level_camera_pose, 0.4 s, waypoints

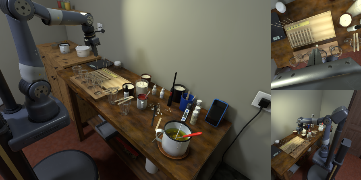R -250 362 996, 14 98 14, 70 0 -71, 0. Base. Camera 618, 2 54 84, 100 -4 0
R438591499514598514570500429000 B500500500

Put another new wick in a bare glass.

R428590483514598514570500429000
